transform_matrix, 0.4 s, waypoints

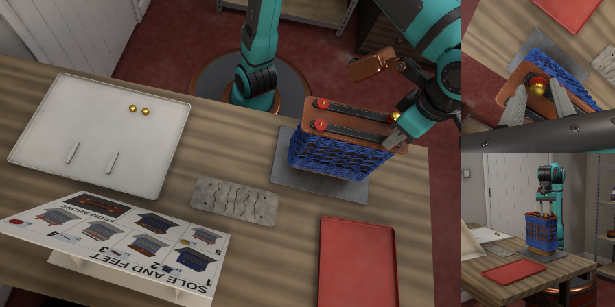R 510 259 269, 0 0 -100, 67 -75 0, 36. Base. Camera 823 -95 826, -41 2 -91, -6 100 5
matrix: 0.746 0.666 -0.003 0.510 0.666 -0.746 -0.003 0.259 -0.004 0.000 -1.000 0.269; gripper: 0.036
base: 0.000 0.000 0.000

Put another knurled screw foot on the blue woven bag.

matrix: 0.737 0.676 -0.001 0.499 0.676 -0.737 -0.002 0.220 -0.002 0.000 -1.000 0.303
